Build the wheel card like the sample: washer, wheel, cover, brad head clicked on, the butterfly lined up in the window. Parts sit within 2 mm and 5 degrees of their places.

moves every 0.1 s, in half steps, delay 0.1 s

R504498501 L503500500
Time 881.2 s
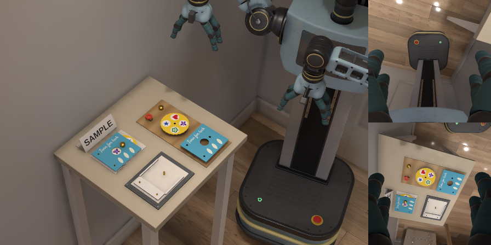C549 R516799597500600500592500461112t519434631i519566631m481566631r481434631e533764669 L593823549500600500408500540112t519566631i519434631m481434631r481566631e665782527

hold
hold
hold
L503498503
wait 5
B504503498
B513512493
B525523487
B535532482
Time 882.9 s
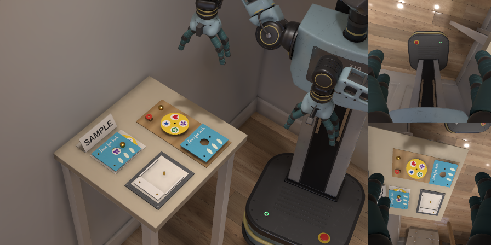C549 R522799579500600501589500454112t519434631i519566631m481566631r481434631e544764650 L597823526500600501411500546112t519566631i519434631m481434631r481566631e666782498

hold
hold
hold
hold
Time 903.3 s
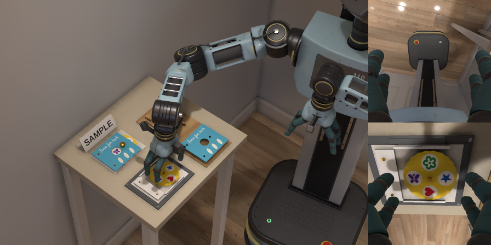C549 R494861526498600497562503578096t519444631i519556631m481556631r481445631e513827599 L596823523500600500412500547112t519566631i519434631m481434631r481566631e666782496

R545470543501438501500
R564470564501408501500
R580476579503384503500
R588486587504374501500
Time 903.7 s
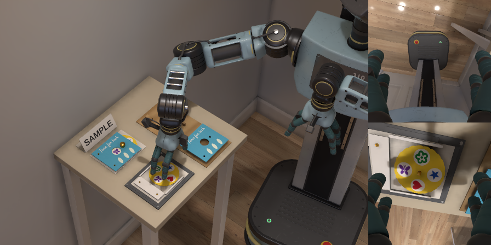C549 R500857532498600497533504594112t519436631i519564631m481564631r481436631e512825608 L596823523500600500412500547112t519566631i519434631m481434631r481566631e666782496

R590494588504370501500
R591502587506370500500
R588510584507374498500
R581518577507384498500
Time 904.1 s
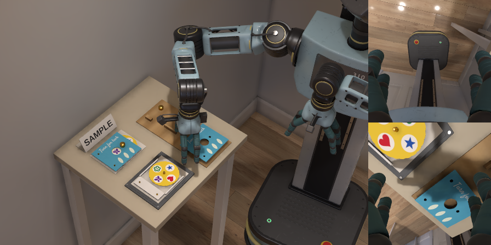C549 R513856546498600497466502594112t519436631i519564631m481564631r481436631e512820622 L596823523500600500412500547112t519566631i519434631m481434631r481566631e666782496

R565522562506406497500
R548524546506432497500
R529520528503460497500
hold
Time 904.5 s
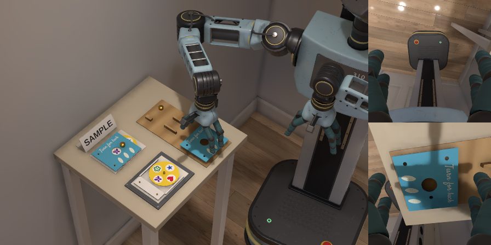C549 R523860555499600500425500567112t519436631i519564631m481564631r481436631e513816630 L596823523500600500412500547112t519566631i519434631m481434631r481566631e666782496

hold
hold
hold
R504510501
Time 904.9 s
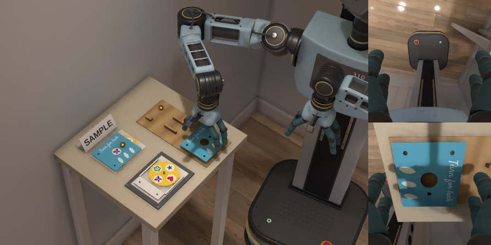C549 R524861556500600500422500563112t519436631i519564631m481564631r481436631e513815631 L596823523500600500412500547112t519566631i519434631m481434631r481566631e666782496

R503522500
R503532500
R503536500
R503530500
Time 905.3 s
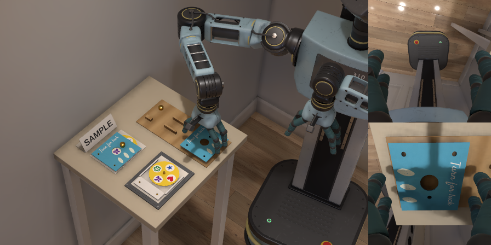C549 R524865556500600500422500563112t519436631i519564631m481564631r481436631e513816631 L596823523500600500412500547112t519566631i519434631m481434631r481566631e666782496

R504524501
R501518501
R501514501
R501510501
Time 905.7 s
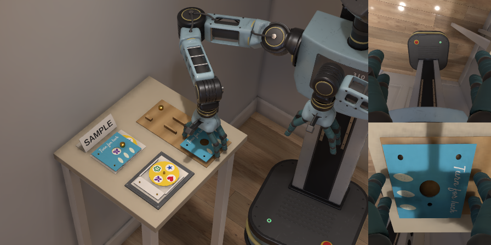C549 R524869556500600500422500563112t519436631i519564631m481564631r481436631e514816632 L596823523500600500412500547112t519566631i519434631m481434631r481566631e666782496

hold
hold
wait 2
Rt500511500i500489500m500489500r500511500
Rt500504502i500495502m500495502r500505502
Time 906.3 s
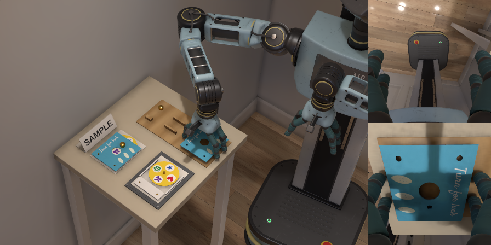C549 R524870556500600500422500563111t519436631i519564631m481564631r481436631e514816632 L596823523500600500412500547112t519566631i519434631m481434631r481566631e666782496

R503498500t500503500i500497500m500497500r500503500
Rt500502500i500498500m500498500r500502500
Rt500506500i500492501m500492501r500508501
Rt500508501i500489502m500489502r500511502
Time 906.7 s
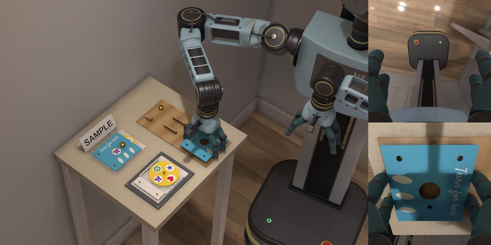C549 R524870556500600500422500563101t519442631i519559631m481559631r481442631e514816632 L596823523500600500412500547112t519566631i519434631m481434631r481566631e666782496

hold
R503496500
R501492501
R501488501
R501482501
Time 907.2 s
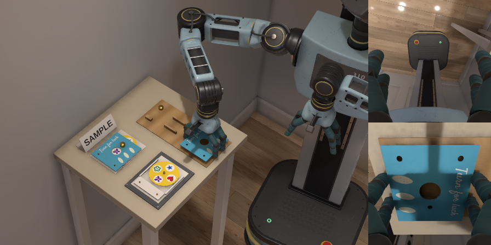C549 R524869556500600500422500563100t519443631i519559632m481559632r481442632e514816632 L596823523500600500412500547112t519566631i519434631m481434631r481566631e666782496

R504476501
R498468496
R488458486
R467452465
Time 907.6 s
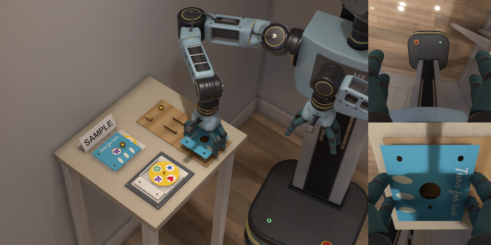C549 R523865555500600500422500563100t519443631i519559632m481559632r481442632e513816631 L596823523500600500412500547112t519566631i519434631m481434631r481566631e666782496

R442454439e487530430
R420462418
R409474405
R404486400
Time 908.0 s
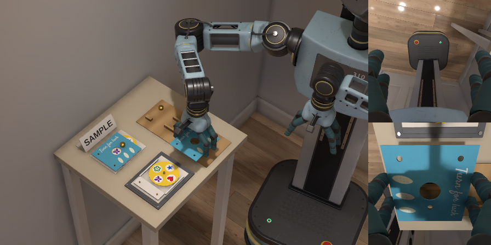C549 R512858544501600500422501563100t519443631i519559632m481559632r481442632e511821619 L596823523500600500412500547112t519566631i519434631m481434631r481566631e666782496

R403496399
R406502402
R410510406
R423514421
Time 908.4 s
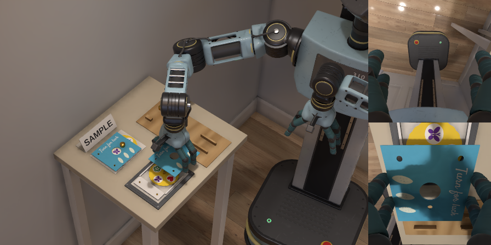C549 R497858529502600500422501563100t519443631i519559632m481559632r481442632e512824601 L596823523500600500412500547112t519566631i519434631m481434631r481566631e666782496

R443518440
R464516463
hold
R491504492
